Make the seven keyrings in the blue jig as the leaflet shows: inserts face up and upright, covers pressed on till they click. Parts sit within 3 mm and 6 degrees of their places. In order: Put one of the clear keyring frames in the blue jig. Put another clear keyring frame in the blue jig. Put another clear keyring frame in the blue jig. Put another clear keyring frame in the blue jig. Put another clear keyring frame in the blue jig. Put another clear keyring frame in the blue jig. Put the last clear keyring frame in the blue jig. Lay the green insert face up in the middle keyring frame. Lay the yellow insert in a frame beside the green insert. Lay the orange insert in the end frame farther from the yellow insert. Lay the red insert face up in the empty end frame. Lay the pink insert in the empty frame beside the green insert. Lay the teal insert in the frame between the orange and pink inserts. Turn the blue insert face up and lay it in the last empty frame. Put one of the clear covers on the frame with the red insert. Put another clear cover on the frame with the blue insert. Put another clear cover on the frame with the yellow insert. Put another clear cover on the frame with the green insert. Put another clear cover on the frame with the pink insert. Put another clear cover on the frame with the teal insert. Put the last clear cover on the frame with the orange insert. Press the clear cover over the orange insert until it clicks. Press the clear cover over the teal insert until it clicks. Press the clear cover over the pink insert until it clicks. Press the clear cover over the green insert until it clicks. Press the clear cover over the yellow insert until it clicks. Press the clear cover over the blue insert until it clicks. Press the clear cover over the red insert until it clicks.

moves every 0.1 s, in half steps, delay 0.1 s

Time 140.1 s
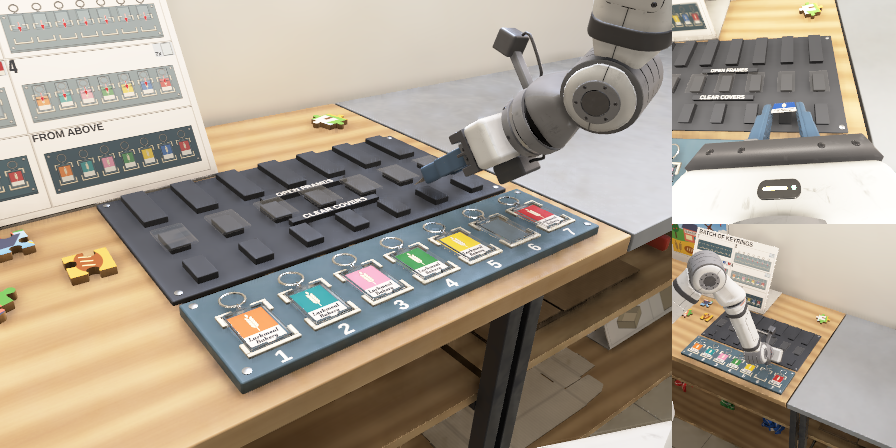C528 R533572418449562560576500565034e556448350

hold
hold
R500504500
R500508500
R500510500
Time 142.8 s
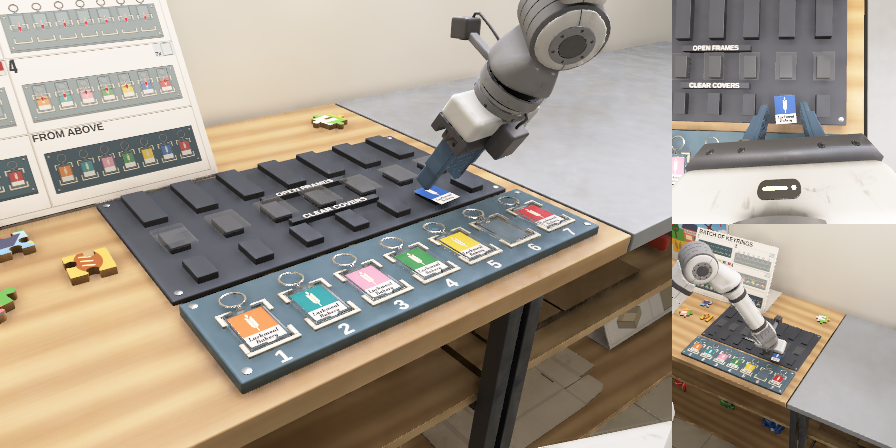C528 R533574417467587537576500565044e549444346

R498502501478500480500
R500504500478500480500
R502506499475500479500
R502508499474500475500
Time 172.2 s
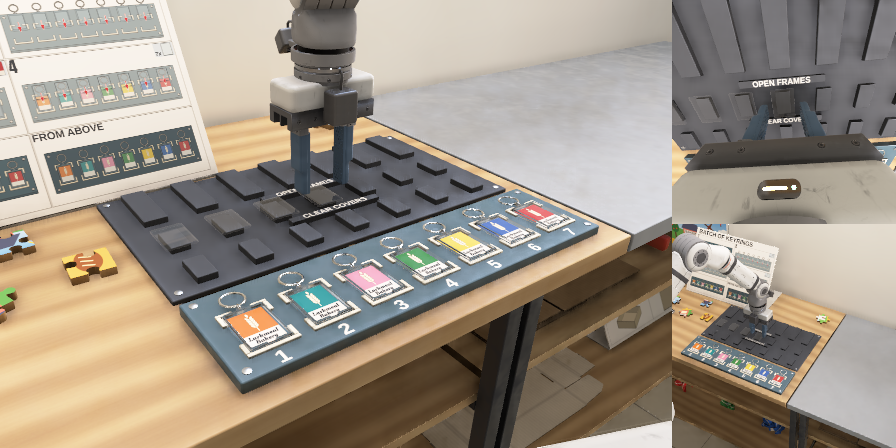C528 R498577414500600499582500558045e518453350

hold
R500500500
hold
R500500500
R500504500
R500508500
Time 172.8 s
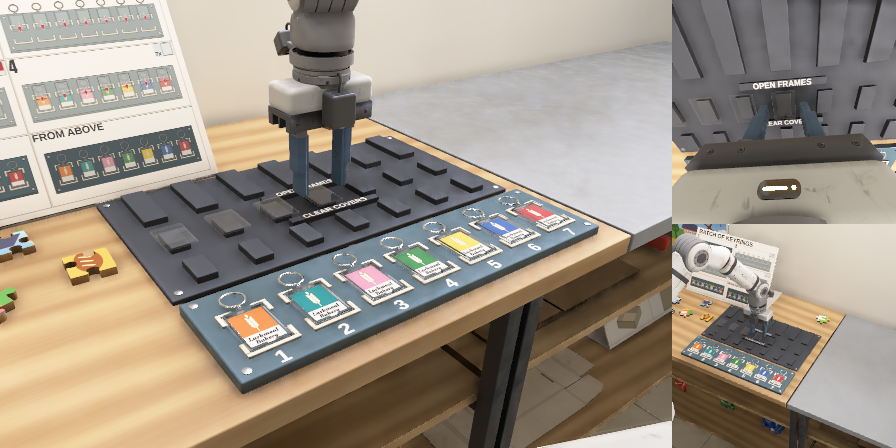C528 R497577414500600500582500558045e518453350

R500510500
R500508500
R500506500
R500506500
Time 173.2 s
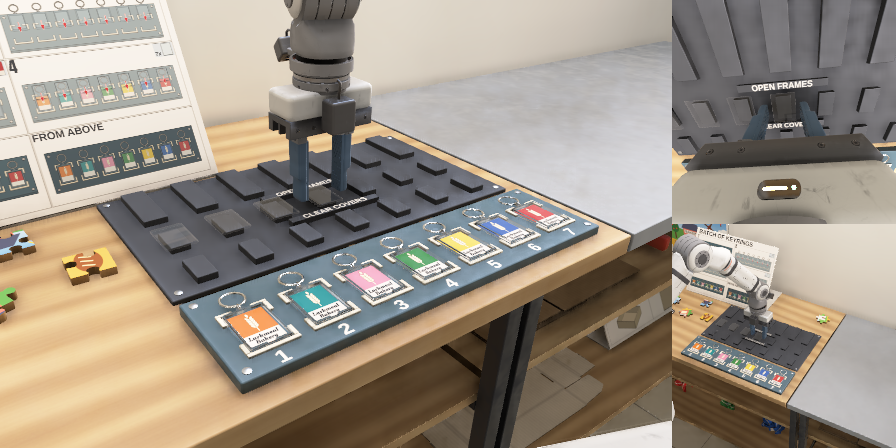C528 R497579414500600500582500558045e518454351

hold
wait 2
R500498500500500500489
hold
hold
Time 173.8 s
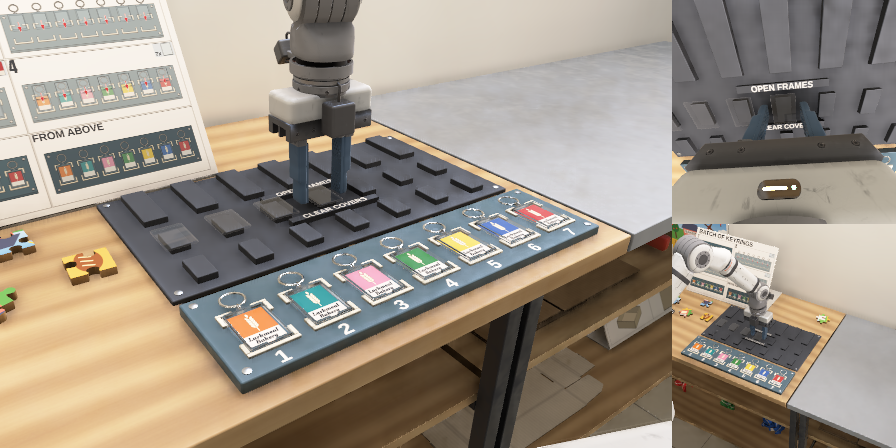C528 R497580414500600500582500558045e518455352

hold
hold
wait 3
R502492499
R503484497
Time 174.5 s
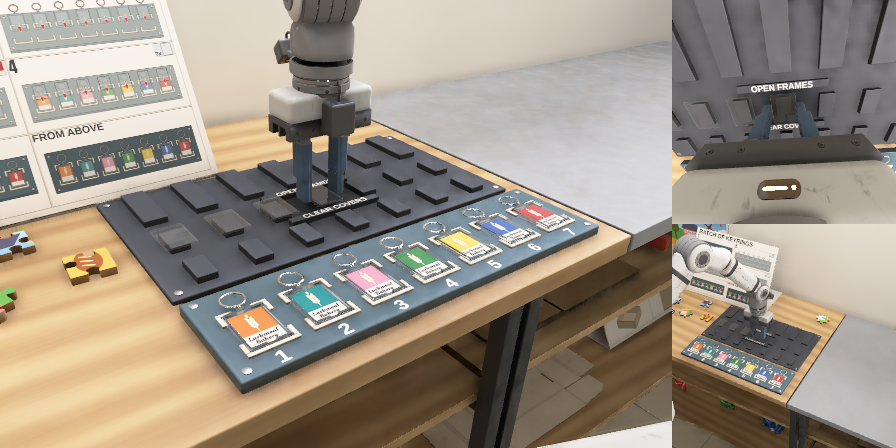C528 R497580414500600500582500558035e518455351

R510474486
R519472472
R537480450
R550490433
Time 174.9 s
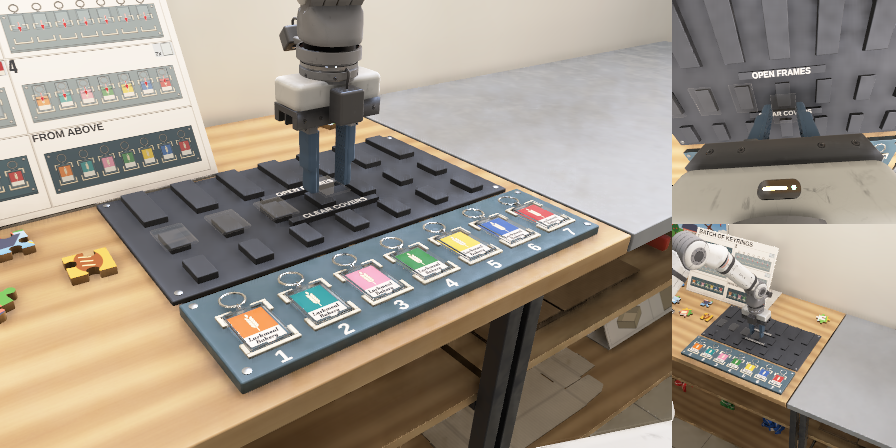C528 R500575410500600500582500558035e519450348

R555496424
R555498422
R555500422
R553500425
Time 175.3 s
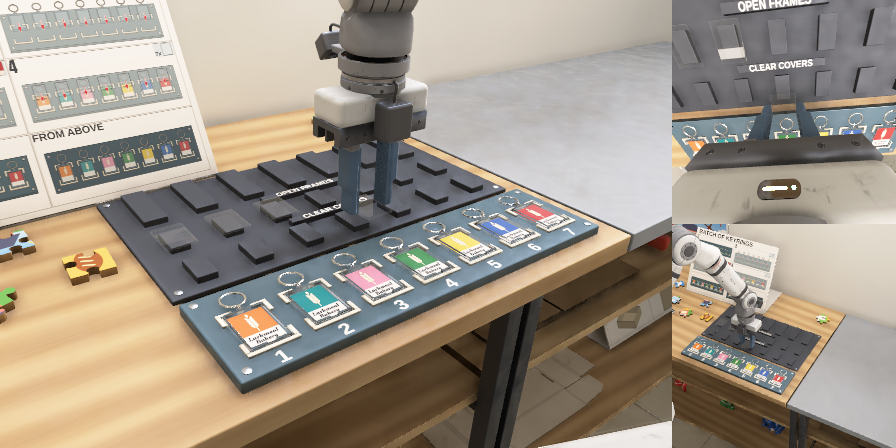C528 R513574392500600500582500558035e526439339

R550502433
R541506444
R530512459
R519512472
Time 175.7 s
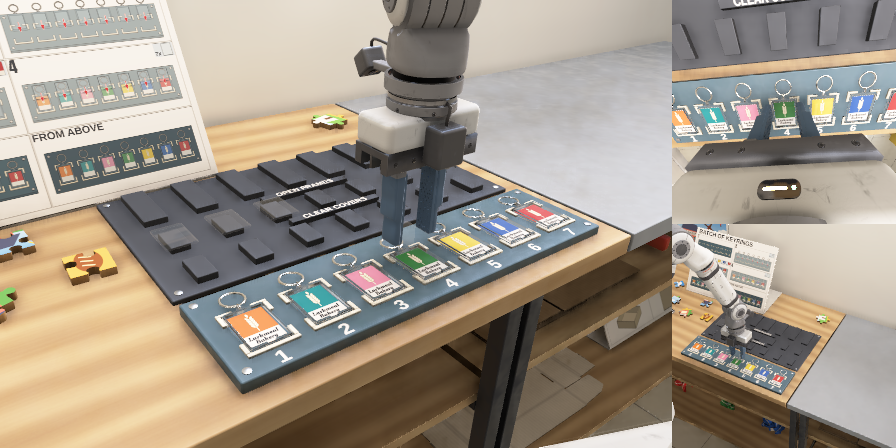C528 R521575380500600500582500558035e531435335

R511510483
R506506493
R503504497
hold
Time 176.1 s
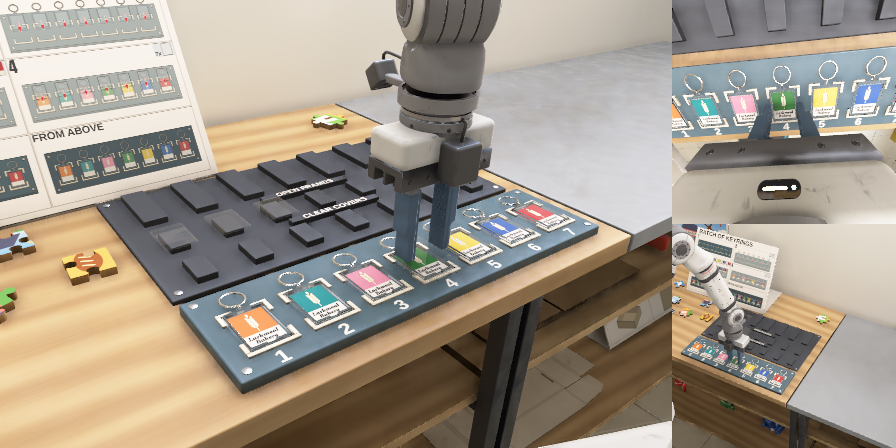C528 R523577378500600500582500558035e531435335

hold
hold
R500504500
R500510500
R500510500
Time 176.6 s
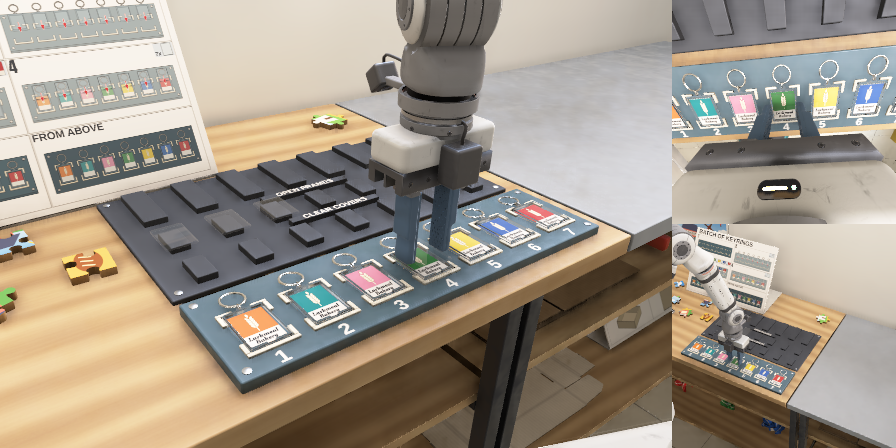C528 R523578377500600500582500558035e531435335

R500506500
R500504500
hold
hold
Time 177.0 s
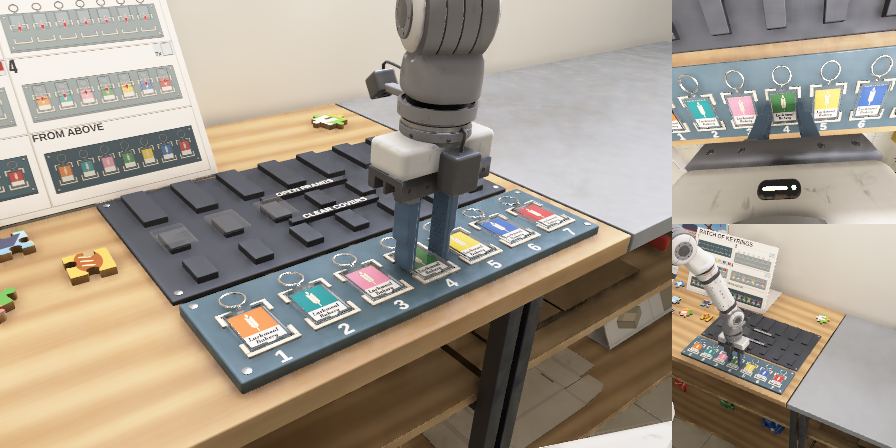C528 R523579377500600500582500558035e531436337

R500500500
hold
hold
R500500500500500500510
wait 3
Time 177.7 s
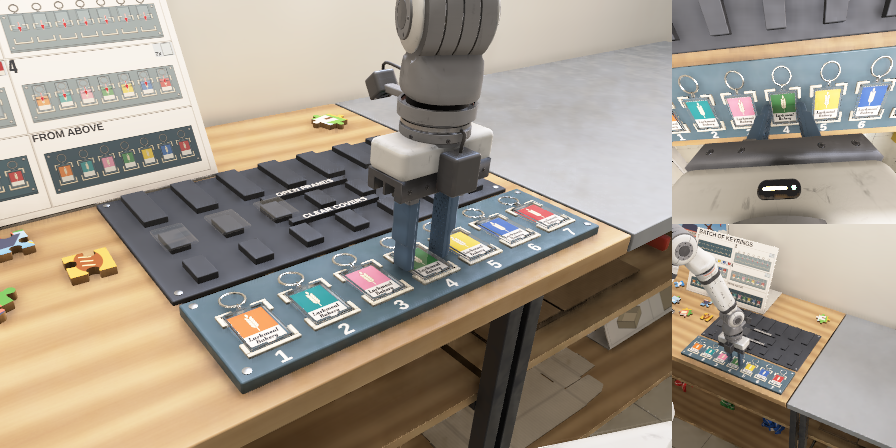C528 R523579377500600500582500558041e531437337

hold
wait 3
R500490500
R496480501
R483472511
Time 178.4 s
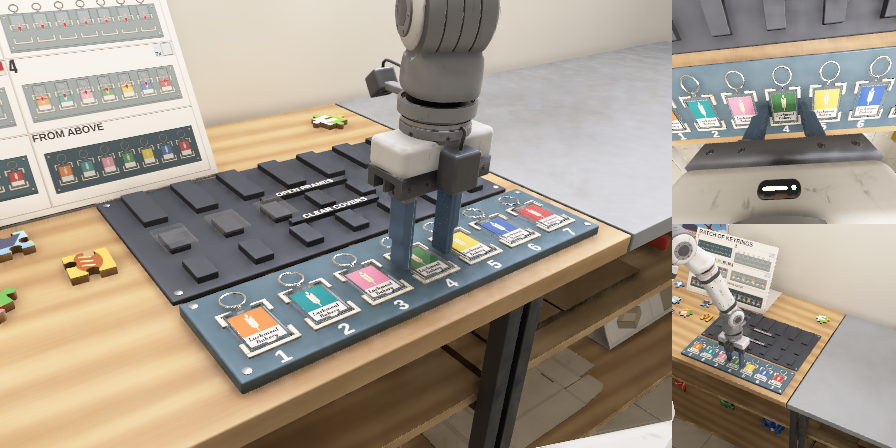C528 R523578378500600500582500558045e531436336

R464474524
R442484540
R429494550
R421498557
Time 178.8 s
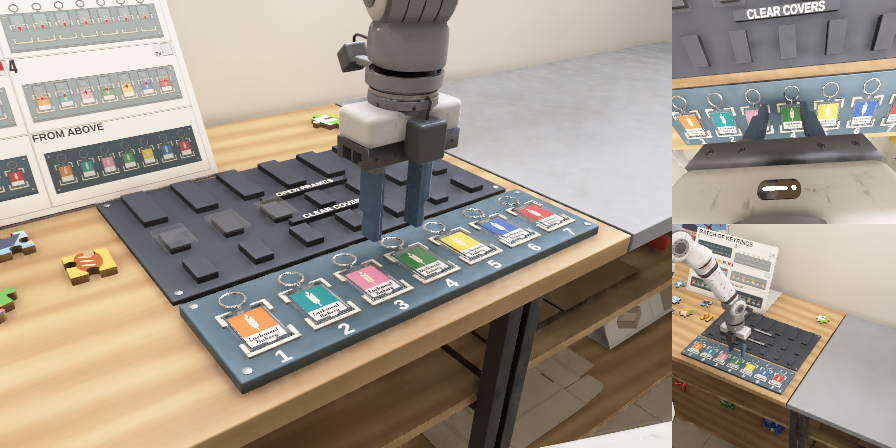C528 R514574384500600500582500558045e528436335

R421500557
R420500555
R422500554
R431504549
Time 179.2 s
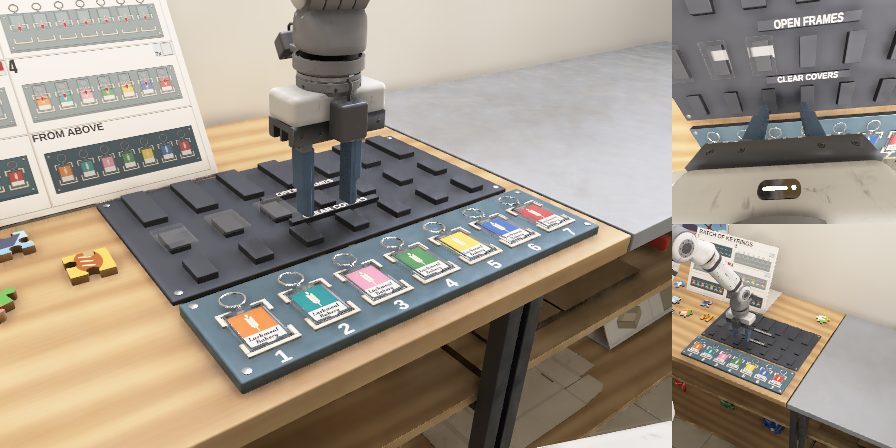C528 R495573398501600499582500558045e517444341

R440508541
R457512528
R473514519
R485512512
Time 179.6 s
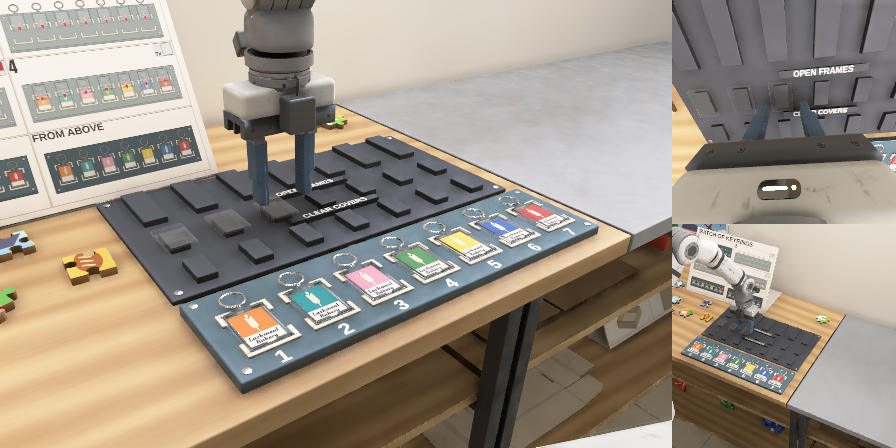C528 R486576404501600499582500558045e512449344

R491508505
hold
hold
hold
R500504500
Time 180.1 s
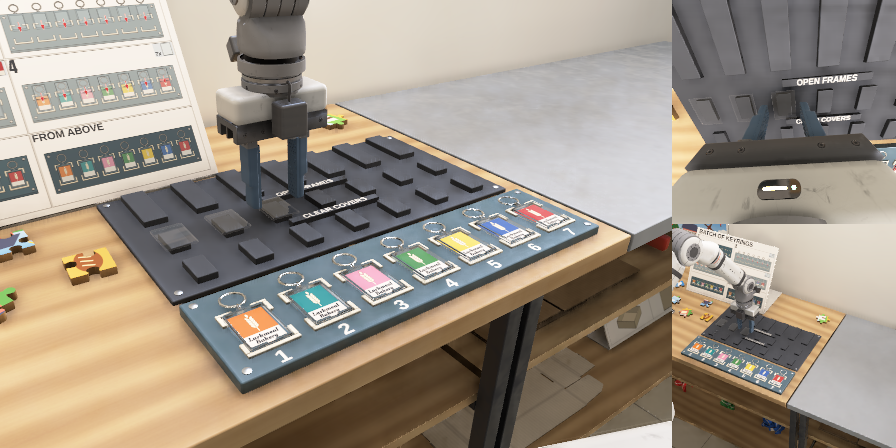C528 R485577405500600500582500558045e511451346

R500508500
R500510500
R500510500
R500508500
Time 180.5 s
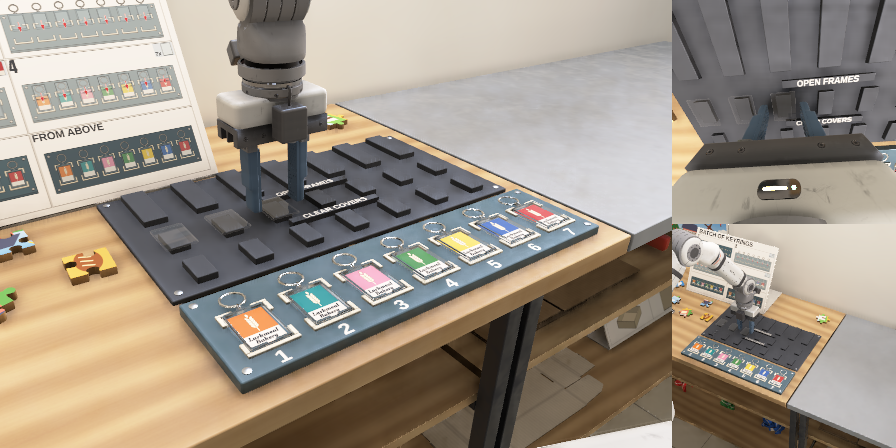C528 R484578405500600500582500558045e511452346

hold
hold
hold
R500500500500500500489
hold
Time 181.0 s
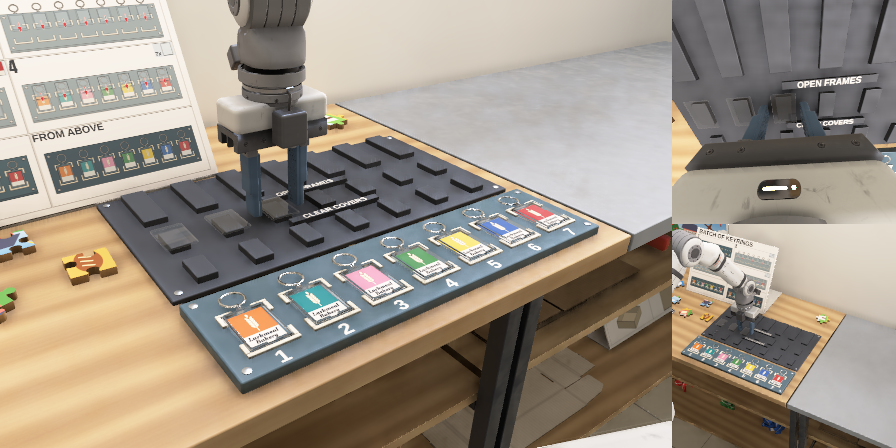C528 R484580405500600500582500558045e510453347

hold
hold
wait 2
R502492499
R503482497
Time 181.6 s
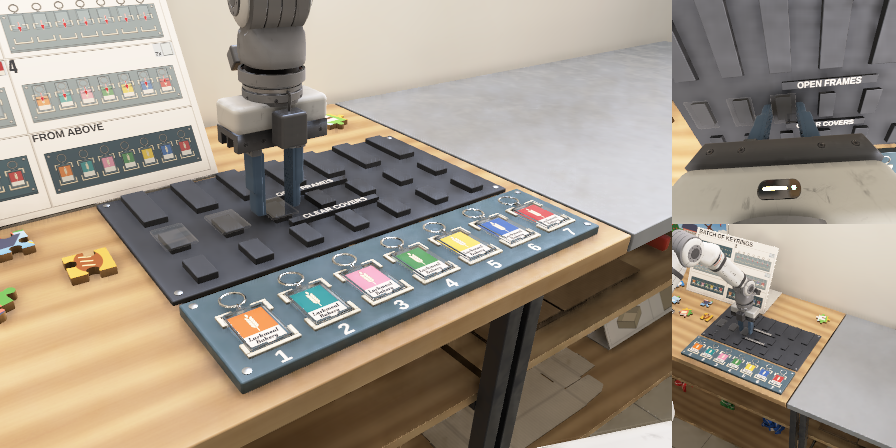C528 R484580405500600500582500558035e510453347

R510474486
R519472472
R537480450
R550490433
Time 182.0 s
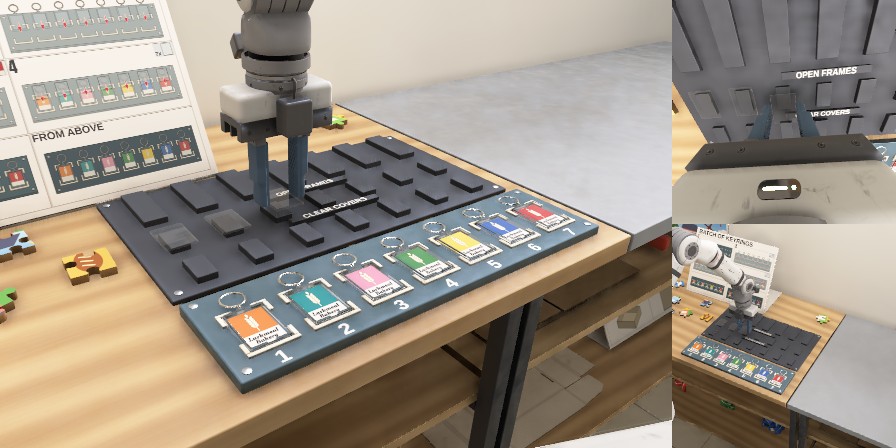C528 R486575402500600500582500558035e512448344

R555498424
R555498424
R555500422
R555500424
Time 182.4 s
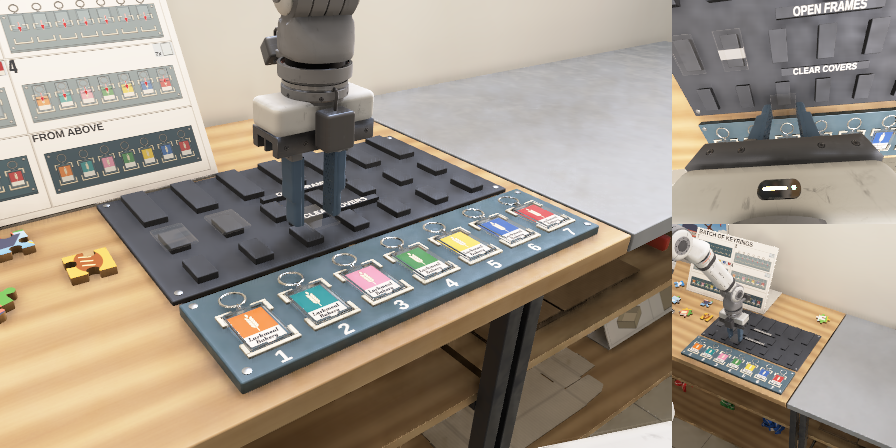C528 R497574387500600500582500558035e518439336

R550504433
R541506444
R530510459
R519512472
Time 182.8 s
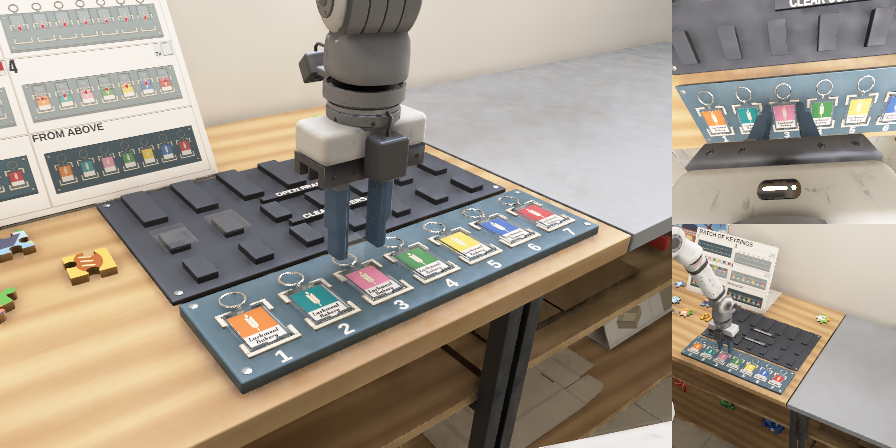C528 R507575373500600500582500558035e523434331

R511512483
R506508493
hold
hold
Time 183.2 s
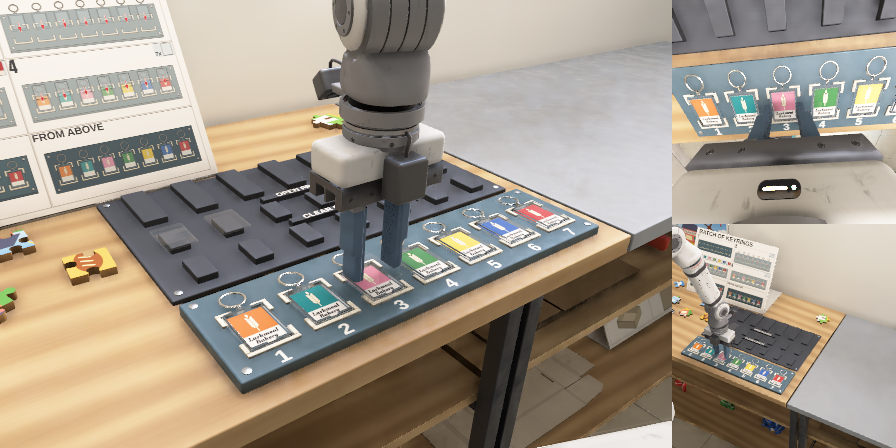C528 R510577369500600500582500558035e523434331

hold
R499504498
R500510500
R500510500
R500506500
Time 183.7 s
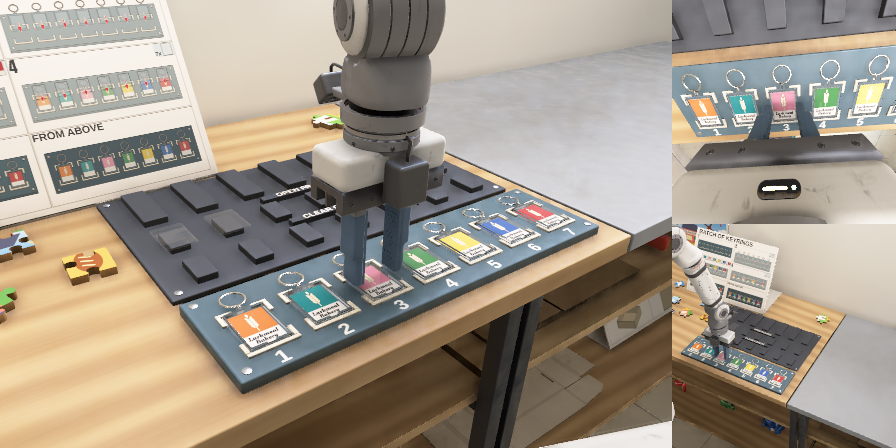C528 R510578368500600500582500558035e523434332

R500504500
hold
hold
hold
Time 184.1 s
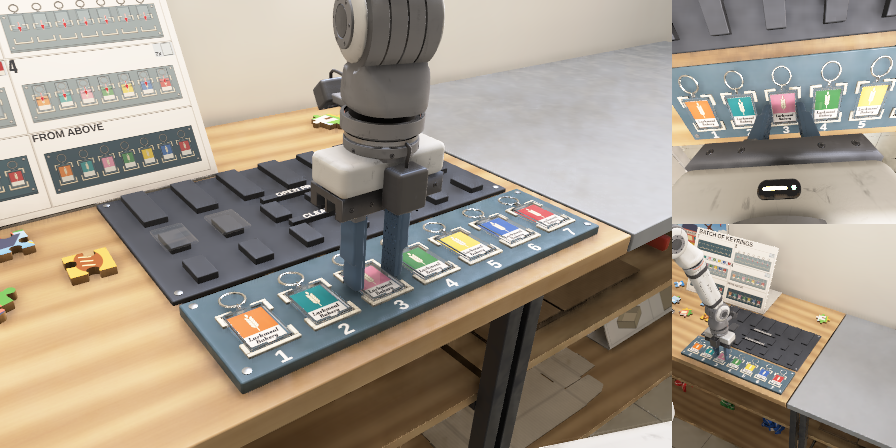C528 R510579369500600500582500558035e523435333

R500500500500500500510
hold
hold
hold
hold
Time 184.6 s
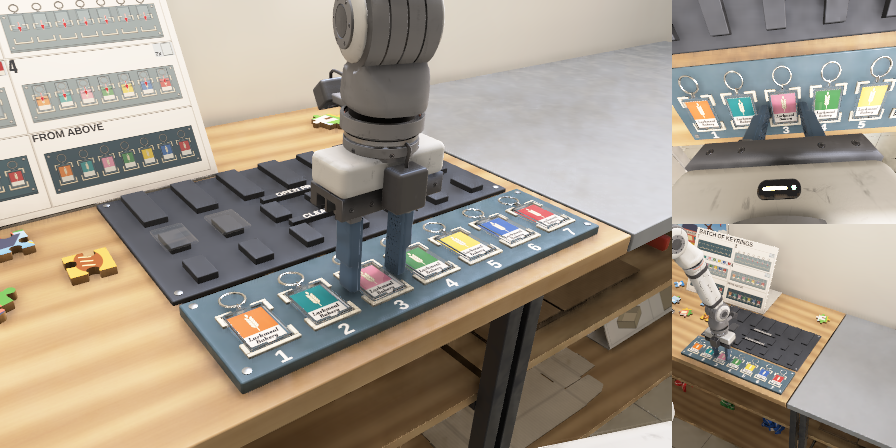C528 R510579369500600500582500558045e523435333

hold
R499490498
R498480501
R483474511
R464474524
